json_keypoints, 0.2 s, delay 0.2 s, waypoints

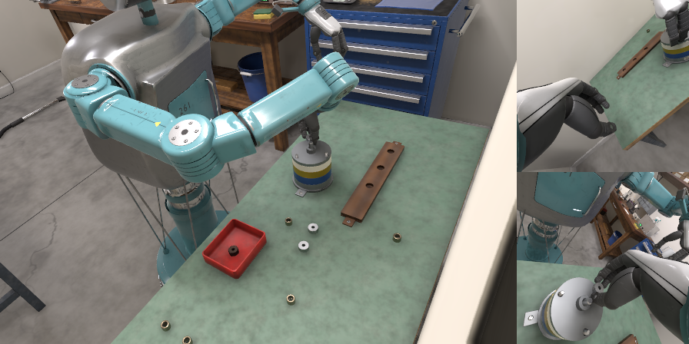R 501 -43 103, 0 1 -100, -60 80 1, 18, tips 15 29 124, 24 61 125, 6 62 126. L 470 231 170, 0 0 -100, -97 25 0, 30, tips 15 -24 125, 23 -70 126, 6 -69 125. Base. Camera 722 -700 606, -38 66 -65, 91 39 -14
{"right": {"points": [501.5, -43.7, 223.3, 512.6, -58.2, 103.2, 489.7, -27.9, 103.4], "thumb": [14.8, 28.7, 124.2], "index": [23.8, 61.3, 125.5], "middle": [6.2, 62.1, 125.6]}, "left": {"points": [470.3, 231.0, 289.6, 446.0, 237.0, 169.6, 494.3, 224.7, 169.6], "thumb": [14.7, -24.4, 124.6], "index": [23.4, -69.5, 125.5], "middle": [6.2, -69.1, 125.2]}, "base": [0.0, 0.0, 0.000]}

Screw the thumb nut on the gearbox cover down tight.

{"right": {"points": [501.1, -44.0, 222.6, 504.7, -54.2, 102.6, 499.0, -33.9, 102.6], "thumb": [15.8, 37.9, 122.2], "index": [23.2, 57.8, 124.2], "middle": [6.4, 58.0, 123.7]}, "left": {"points": [470.3, 230.0, 289.7, 446.3, 236.5, 169.6, 495.0, 223.3, 169.8], "thumb": [14.9, -24.5, 124.7], "index": [23.4, -69.6, 125.5], "middle": [6.1, -69.6, 125.2]}, "base": [-0.3, -0.5, 0.000]}
